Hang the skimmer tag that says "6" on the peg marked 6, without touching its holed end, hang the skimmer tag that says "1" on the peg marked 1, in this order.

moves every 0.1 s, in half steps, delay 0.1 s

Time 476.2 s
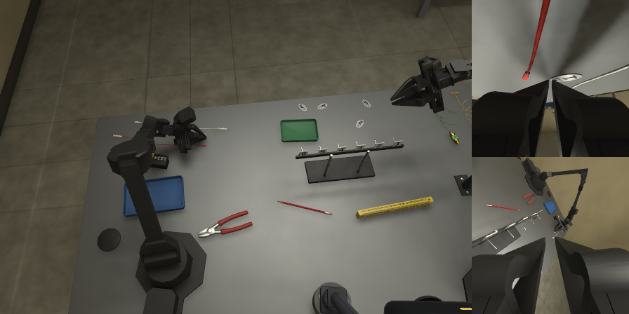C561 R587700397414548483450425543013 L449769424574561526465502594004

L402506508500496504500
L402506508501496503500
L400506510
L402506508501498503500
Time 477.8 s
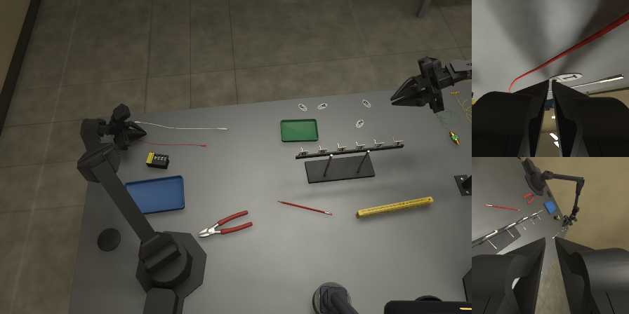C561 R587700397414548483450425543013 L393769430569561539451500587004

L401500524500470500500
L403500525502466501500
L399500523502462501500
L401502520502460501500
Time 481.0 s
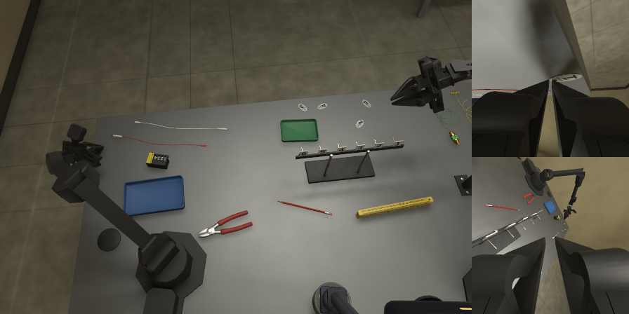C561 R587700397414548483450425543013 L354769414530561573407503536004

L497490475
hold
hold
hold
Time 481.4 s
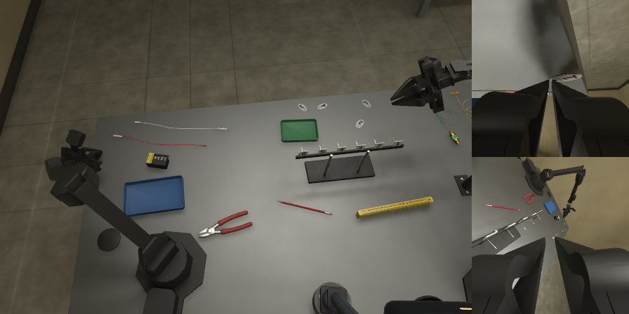C561 R587700397414548483450425543013 L354769410527562574405503532004

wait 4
L494490491500498504500
L488490488
L483490485500496504500
L480490483500496504500
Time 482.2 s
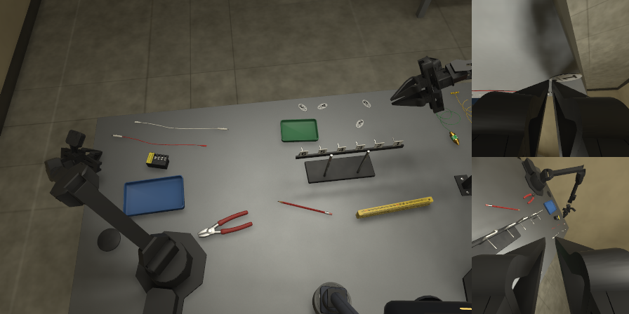C561 R587700397414548483450425543013 L354769409526562574405503532004

L482488484500496504500
L483488485500496504500
L487488487
hold
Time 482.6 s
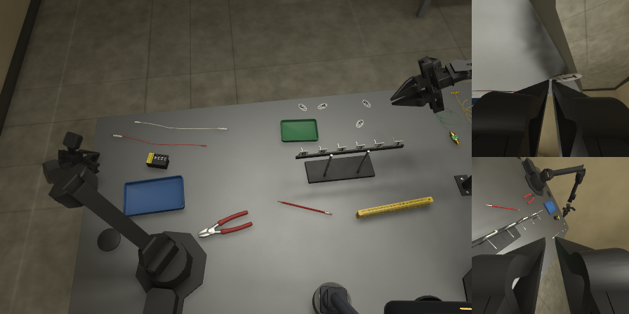C561 R587700397414548483450425543013 L352769408525562575405503530004

L492488493
hold
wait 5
L496488495500500504510
L496488495500500504505
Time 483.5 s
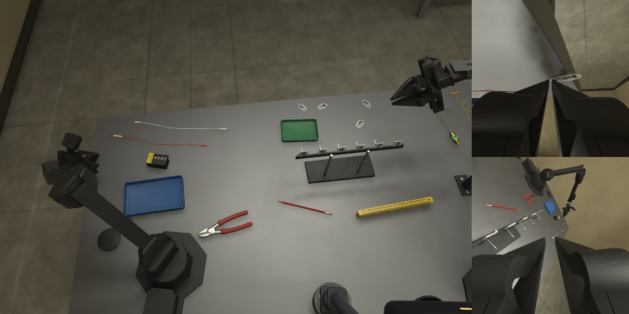C561 R587700397414548483450425543013 L351769407525562575404503529004

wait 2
L495484497
L489464503503500507500
L482438510507500511500
L481426512509500512500
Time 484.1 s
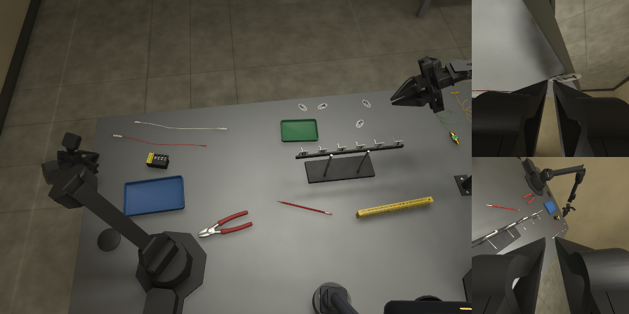C561 R587700397414548483450425543013 L351769407524562575404503529007

L481418512510500511500
L479432511509494489500
L479452508506490466511
L478466505506490464500
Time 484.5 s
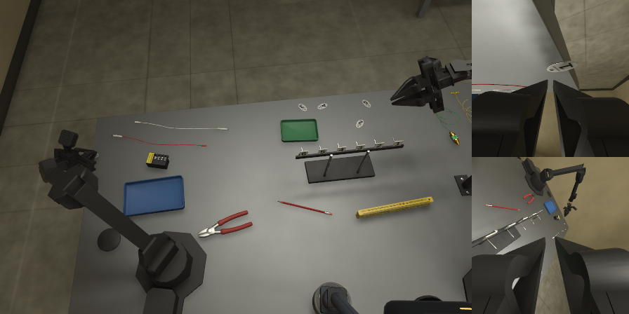C561 R587700397414548483450425543013 L350764408525560576404506527007

hold
hold
hold
hold
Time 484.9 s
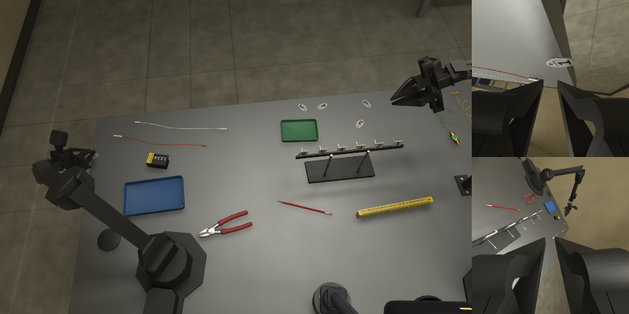C561 R587700397414548483450425543013 L349763408531556577405520524018

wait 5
L494486506504500505500
L500488504504502516500
L510492503504506533500
L519492500503508542500
L517478503505508538500
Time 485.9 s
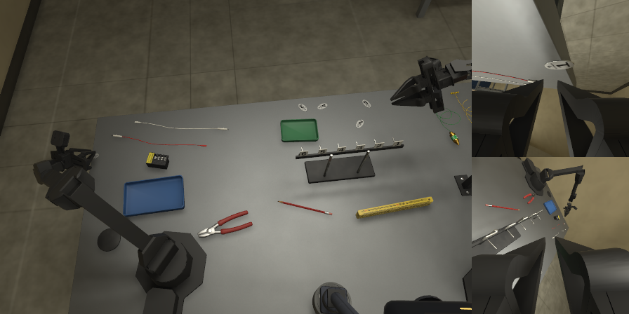C561 R587700397414548483450425543013 L349765408529557576405515526018

L507462504505504526500
hold
hold
hold
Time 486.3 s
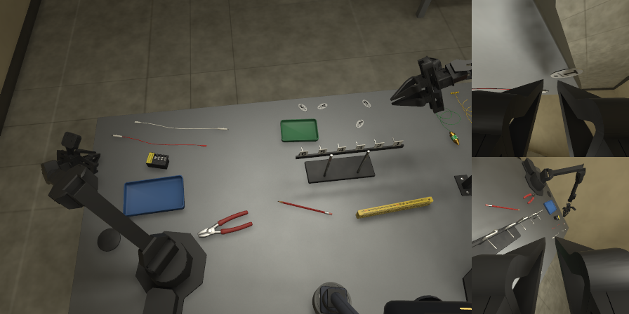C561 R587700397414548483450425543013 L352768407525561575404503529018

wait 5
L492458509506498509491
L489458510508496510500
hold
L492462509506496509500
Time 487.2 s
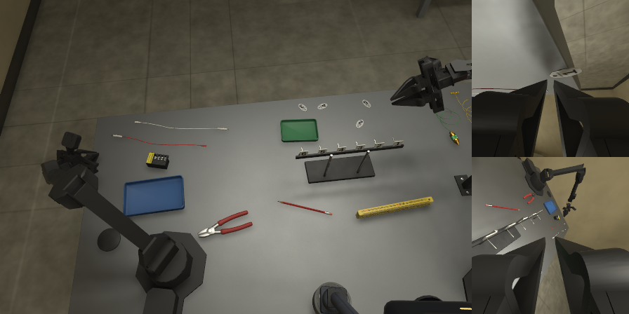C561 R587700397414548483450425543013 L351768408523561576404502528008

L498484503502498504500
L502506501498498499500
L503512499499500497500
L505516499498500496500
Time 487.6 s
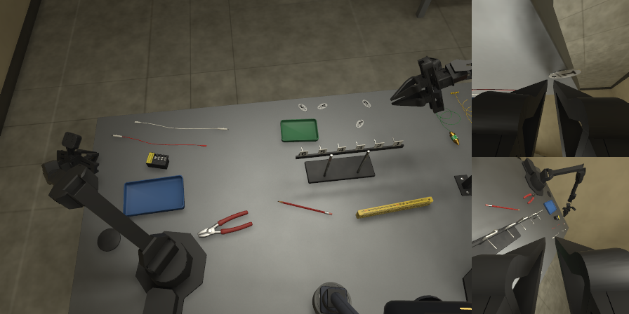C561 R587700397414548483450425543013 L351768408523561576404502527008

L505518496498500496500
L505520496497500498500
hold
L506520494
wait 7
L506520494495500497497
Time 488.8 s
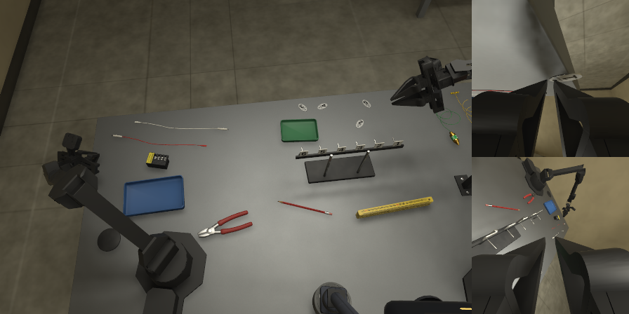C561 R587700397414548483450425543013 L351769407523561576404503527008

hold
hold
hold
hold
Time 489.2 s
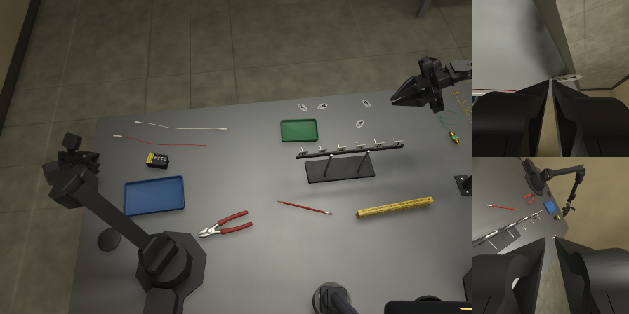C561 R587700397414548483450425543013 L352769407523561576404504527004

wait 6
L501514510496500502500
L500508528498500503500
L502506543
L504506554
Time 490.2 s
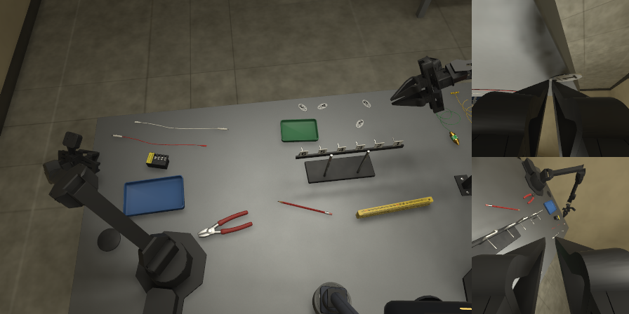C561 R587700397414548483450425543013 L351769409523561576404503526004

L504506559
L503508560
L501506559
L502506558
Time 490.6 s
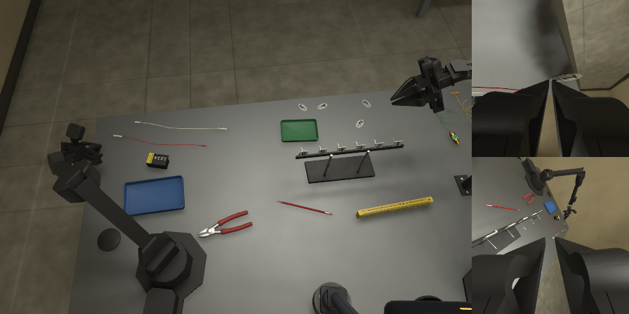C561 R587700397414548483450425543013 L352769417522561576403503526004

L500508558
L498508557
L489508549499500502500
L483506539500498500500
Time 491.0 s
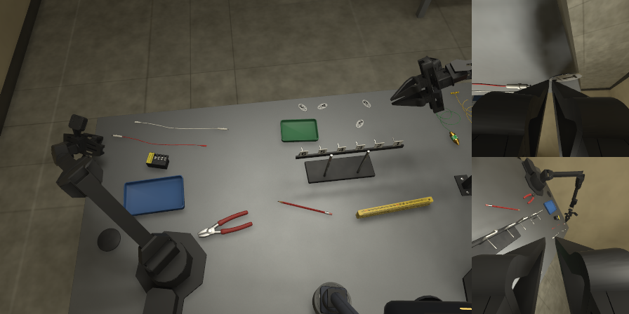C561 R587700397414548483450425542013 L352769426523561576403503526004

L483506525
hold
hold
L498508503
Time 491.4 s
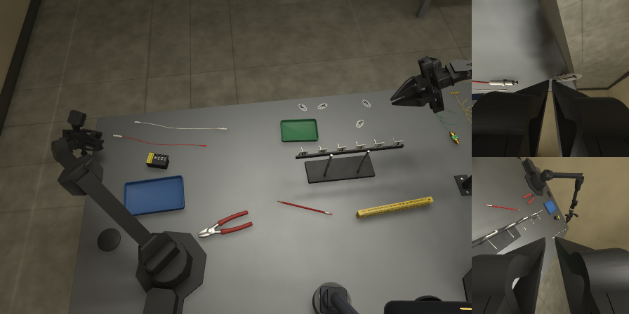C561 R587700397414548483450425543013 L350769430522561576403504525004

hold
L499508502
L499508502497502501500
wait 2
L500508500499502502505
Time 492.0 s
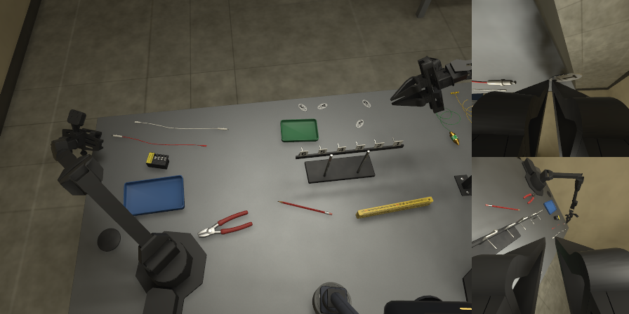C561 R587700397414548483450425543013 L349769430522561576403504525004

hold
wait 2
L500502500
L496464507504500505500
L492422514508500510500
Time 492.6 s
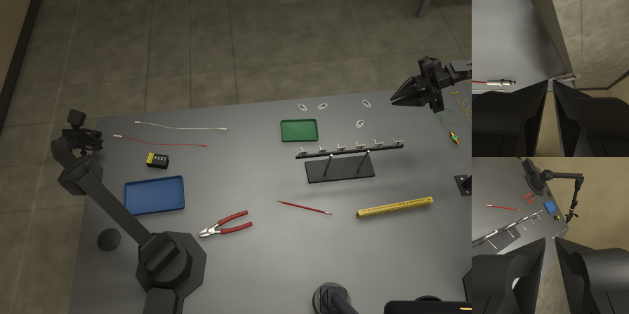C561 R587700397414548483450425543013 L349769430522561576403504525007

L491406515510500511500
L490400517511500509500
L481418516512494491500
L473446514509486466511
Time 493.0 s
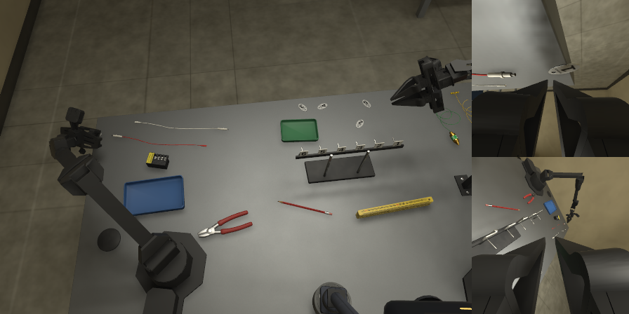C561 R587700397414548483450425542013 L349765431522561576403504524007

L456450511509478435500
L447460506507474411500
L446462500508472397500
L452466499508470395500
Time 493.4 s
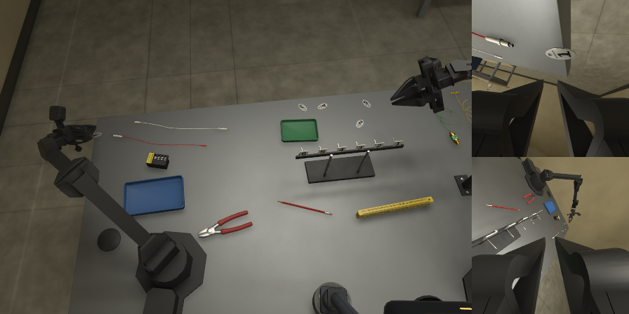C561 R587700397414548483450425543013 L345761432530551580406532514018

L457478497509470393500
L461488499507470392500
L460494497509470393500
L458494496508472397500
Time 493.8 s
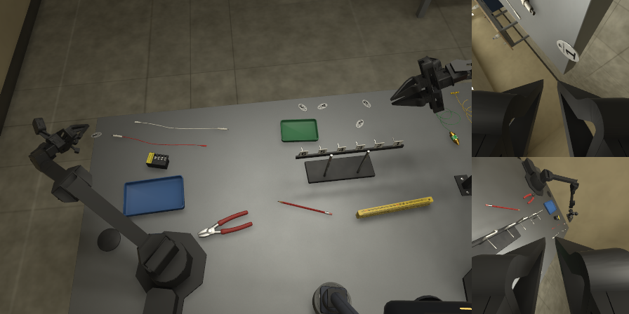C561 R587700397414548483450425543013 L338760432540525588447585500018

L462492493510478415500
L466488494511484436500
L475484494508490463500
hold
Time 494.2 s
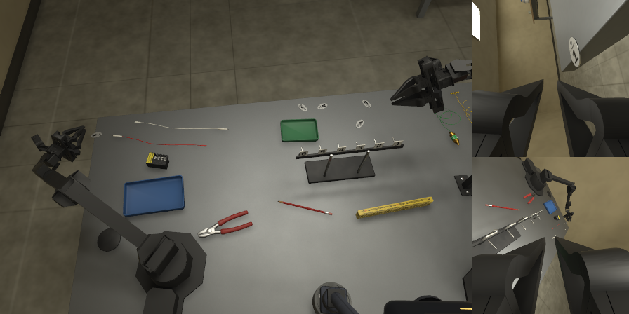C561 R587700397414548483450425543013 L334762431536507593488599497018

L488480500
hold
hold
hold
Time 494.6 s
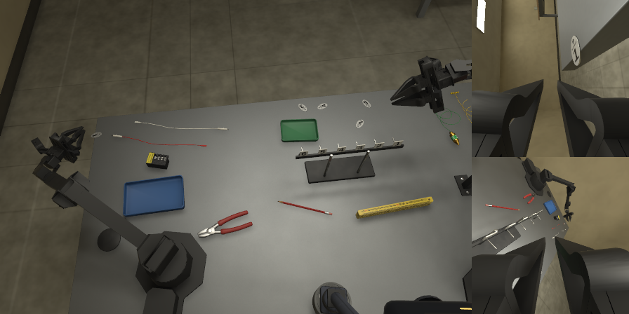C561 R587700397414548483450425542013 L333762430534503594497600498018

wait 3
L496490500504500500500
L499500497505502499500
L504512493504502498500
L506516490504504498500
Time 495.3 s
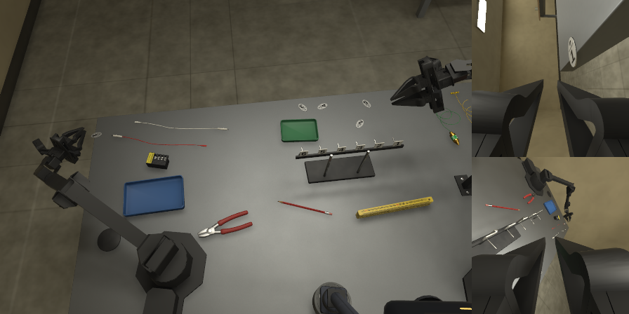C561 R587700397414548483450425542013 L333763430535503594498600498018

L509514489504506498500
L513512487502508497500
L514504488503510499500
L514496488502512501500
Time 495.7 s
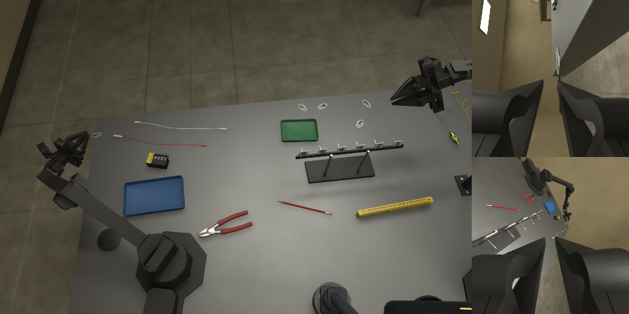C561 R587700397414548483450425542013 L335768429538501592500600498018

L514492488503512502500
L514488488503512502500
hold
hold
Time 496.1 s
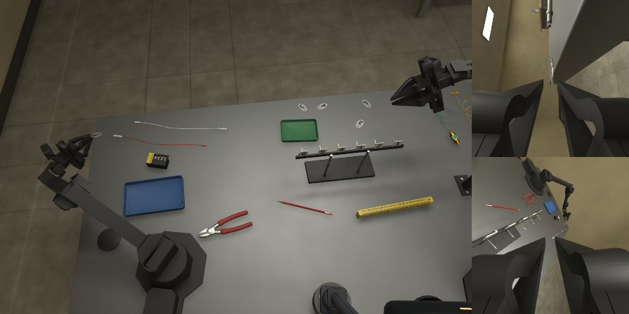C561 R587700397414548483450425542013 L338769427544501590501600498018

L498484499
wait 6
L499484506503500502497
L501482510
L502484513503498502497
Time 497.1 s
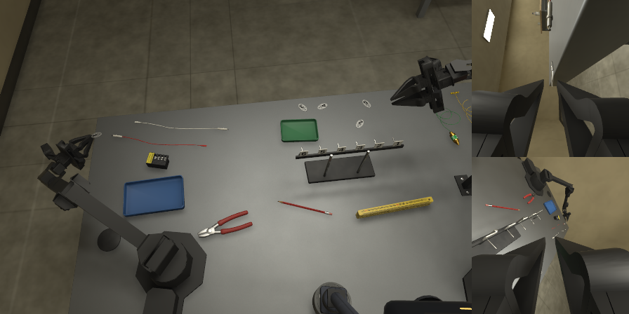C561 R587700397414548483450425542013 L339769426545501589501600498015

hold
hold
L499486506
hold
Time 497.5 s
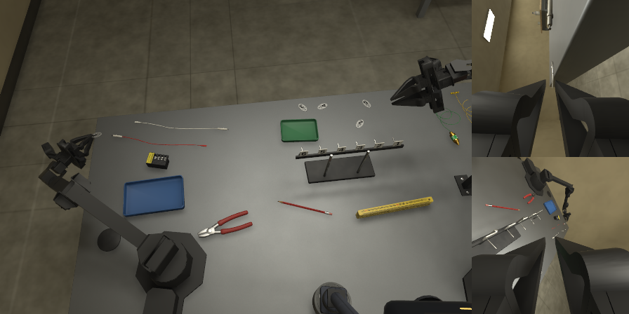C561 R587700397414548483450425542013 L339769427545501590501600498012

L499486506503500502500
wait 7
L496482507
L498482508
L497482510
L497482512502498504500
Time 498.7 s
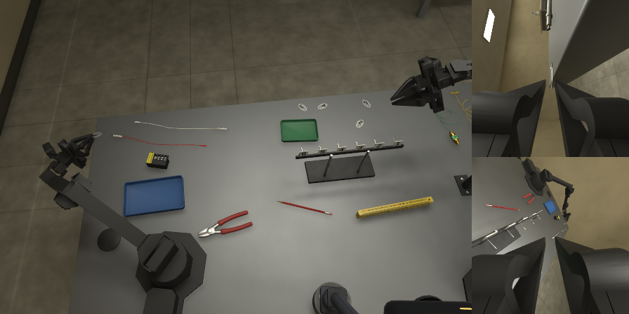C561 R587700397414548483450425542013 L339769428545501590501600498012

hold
L497482510502498504496
L498480508
L498478508505500503497
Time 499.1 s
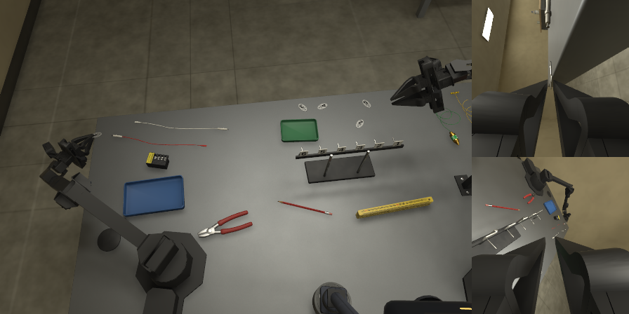C561 R587700397414548483450425542013 L339770428544502590501600498006

hold
L499480506505500503497
hold
hold
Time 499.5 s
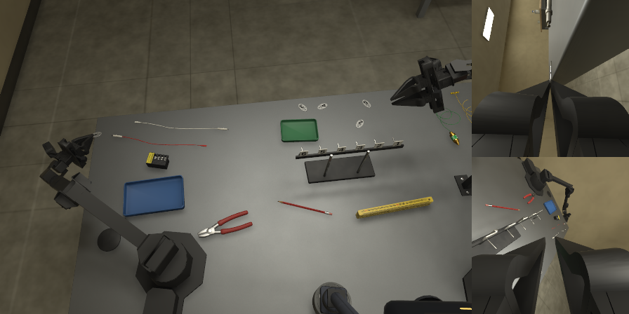C561 R587700397414548483450425542013 L339770428544501590501600498000

hold
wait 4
R500480496 L495446501504500505500
R499484497503500502500 L493414500
R498484499 L497388501503502502500
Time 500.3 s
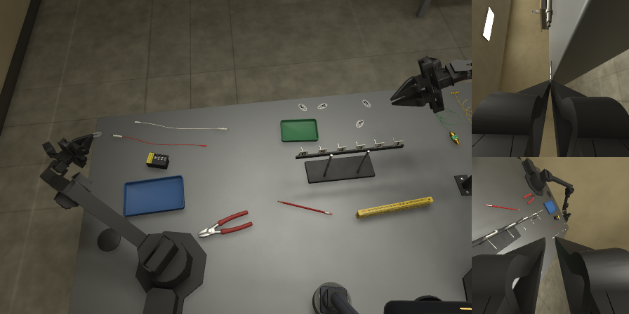C561 R587700397414548483450425542013 L339770428543501590502600498000

L501362505503502502500
L504336509501502498500
L513320513498502492500
L544310524495506485500
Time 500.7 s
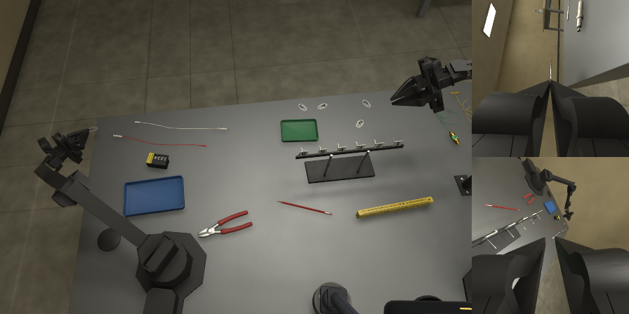C561 R587700397414548483450425542013 L340760428544501590506600496000

L580312537492514479500
L621336559490524478500
L649364574490532478500
L668392578489536479500
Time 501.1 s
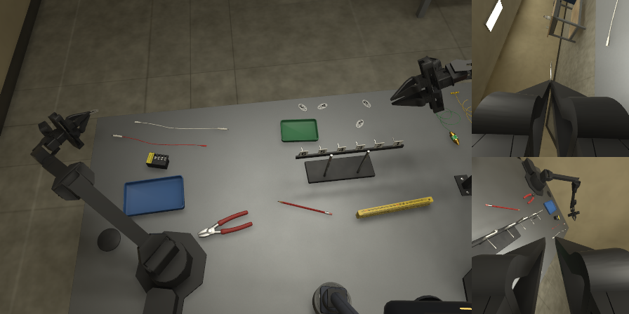C561 R587700397414548483450425542013 L351738434551501586523596486000

L675406574489538479500
L678414561486540480500
L678416550486540480500
L679416544485540482500
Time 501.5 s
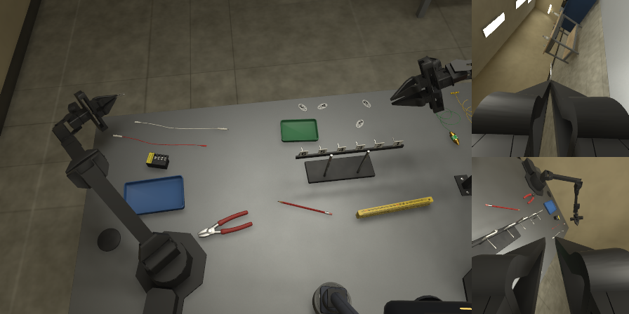C561 R587700397414548483450425542013 L377732446567500574534589469000

L683414538484540483500
L686414529484540483500
L690410519485540486500
L691406509487540487500
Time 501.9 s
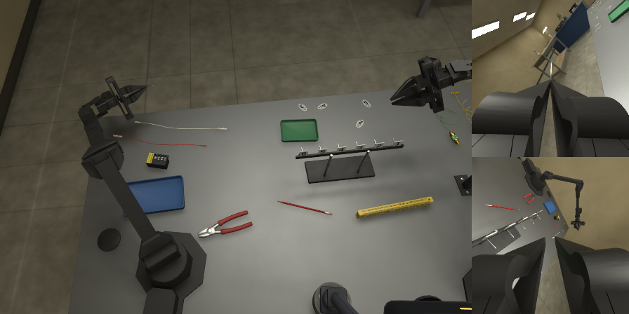C561 R587700397414548483450425542013 L401729452579500561537579451000

R498484496506498501522 L695404499484540488500
R492476493521492504500 L696408486483540490500
R487470490542482507500 L695412476480540490500
R478466486565470512500 L692416465480542490500
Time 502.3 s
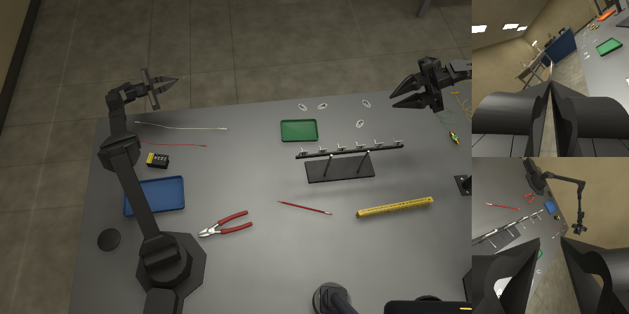C561 R587701397414548483449423539031 L433723454591500541531565431000

R470464484583460513500 L690420456479542492500
R465462481598450515500 L687420443479542492500
R460460478611444518500 L683416433478540494500
R458456477618440518500 L678414423477540495500
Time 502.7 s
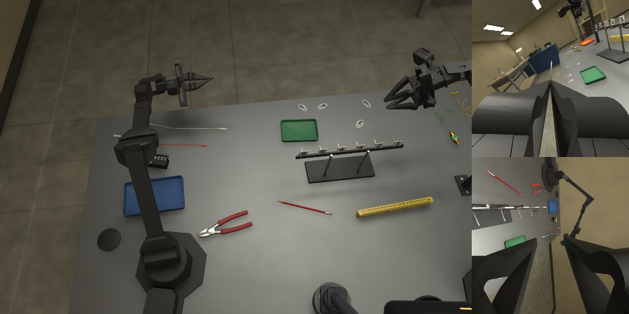C561 R582701396415550483451413492035 L462719449598500520518549415000

R456456476620438519500 L675414417476540497500
R460452473622438518500 L671414407476542497500
R461448472622436518500 L669412399475542499500
R462444470622436518500 L666414388477542500500
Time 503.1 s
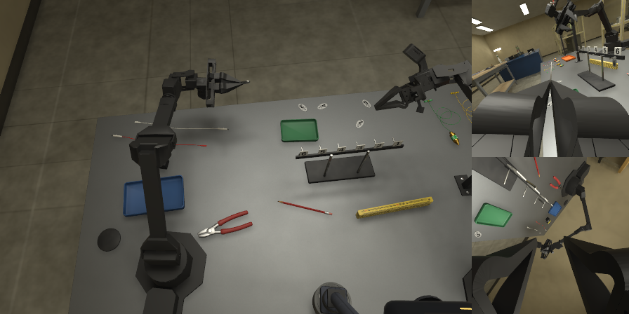C561 R576702394416552485472436428035 L489714438600500500500530405000

R463442468622436518500 L660414379478542501500
R463442468621436517500 L649412370479542504500
R463442468621434517500 L640412363478542505500
R460442469619434516500 L630414355478540505500
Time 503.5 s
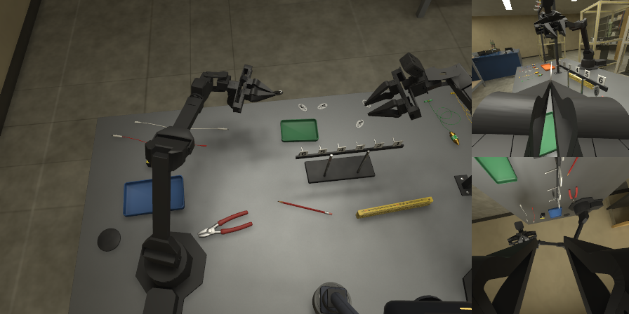C561 R570701392417554489509492401035 L513709422598500478478511403000

R460444469619434516500 L623418352480540506500
R462440470614438516500 L602424363482536506500
R465442469607442513500 L580430376485532505500
R460464473587452511500 L562432390491526504500
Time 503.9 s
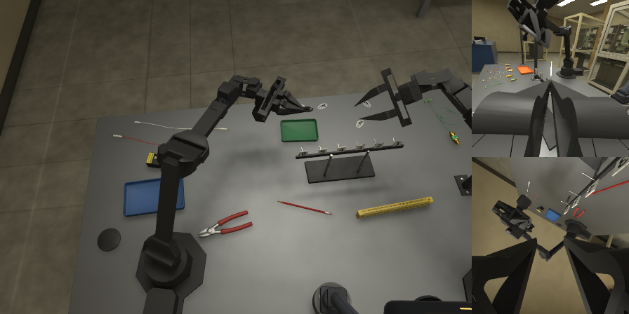C561 R563701389417555490542549423035 L533704402591500459459492409000

R452488478568462508500 L549436401493522503500
R448498482542476507500 L531440423497516501500
R450504486523488505500
R461506491
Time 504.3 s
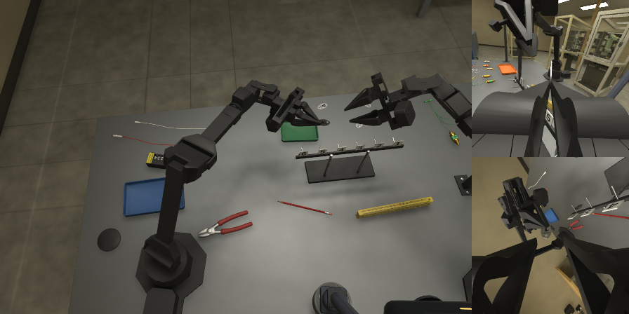C561 R556702387417556492553572454035 L541702390586500449450483415000

hold
hold
hold
hold
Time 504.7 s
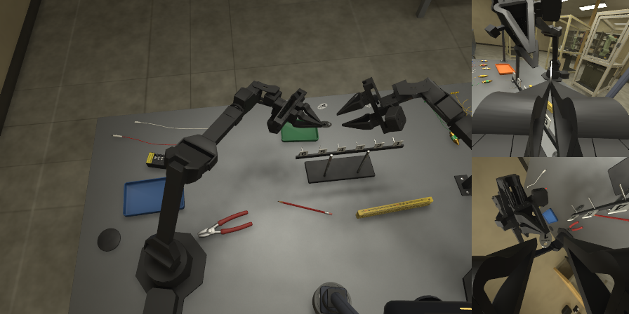C561 R553705386418556492553572455035 L541701389586500448449483416000

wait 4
R486482496
R475484494506500506500
R466484491508500507500
R461484491506500509500
R461484491506498509500
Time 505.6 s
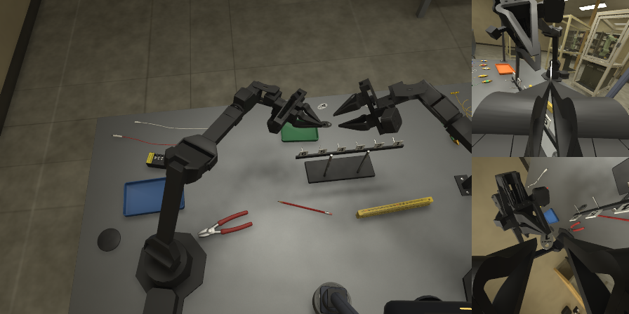C561 R550705385417556493553573456035 L541701389586500448449483416000

R464484490506498509500
hold
R483478494506500506500
L493454484
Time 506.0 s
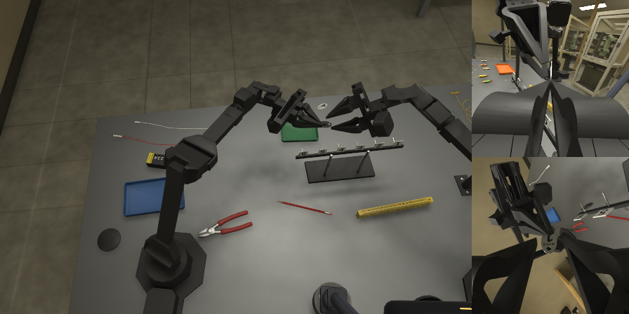C561 R545706384416554493552574458035 L541701389586500448449483416000

hold
hold
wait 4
R492484498502498504497
R487486494502496504500
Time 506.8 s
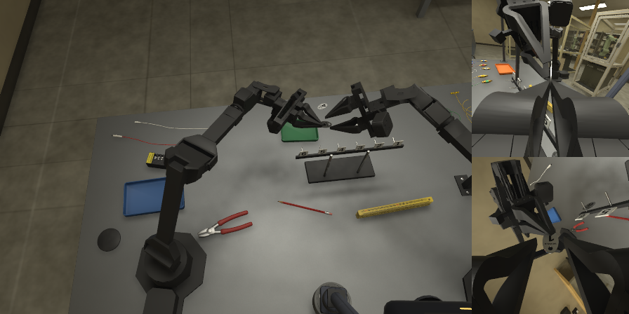C561 R545706384416554493551575458035 L541701389586500448449483416000

R483488494502494504500
R483488494 L493454484
R487484494502494504500
R491482495502496504497
